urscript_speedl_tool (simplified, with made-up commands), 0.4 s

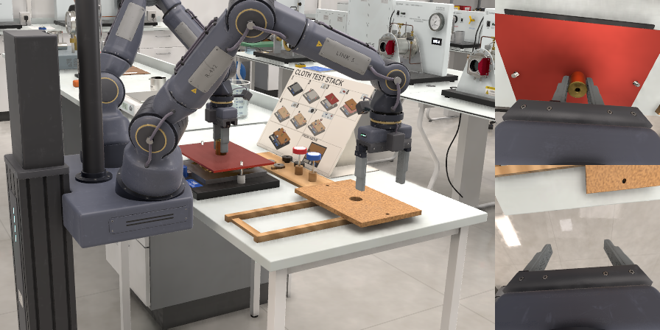R 295 432 1360, 0 100 0, 87 0 49, 100. L -65 499 1864, 0 100 0, 49 0 -87, 32. Base. Camera 593, 1 28 96, 100 -2 0

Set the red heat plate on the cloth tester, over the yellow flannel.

right: speedl(in_tool([0.000, -0.001, -0.001, 0.00, 0.00, 0.00]), a=5)
right: rq_move(23)
left: speedl(in_tool([0.000, 0.001, 0.021, 0.00, 0.00, 0.00]), a=5)
left: rq_move(217)
set_base([0.000, 0.000, 0.000])
